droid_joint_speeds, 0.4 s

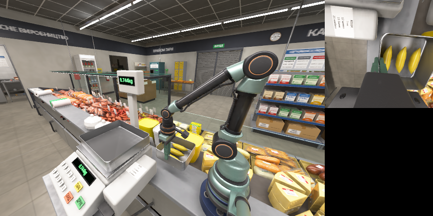R joints -8 -12 142 50 8, 254 35 1020, 0 0 -100, 0 -100 0, 2. Camera 34 384 1422, 54 -76 -35, -81 -58 0

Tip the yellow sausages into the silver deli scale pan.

[-0.08, -0.39, -0.41, 0.81, 0.08, 1.00]
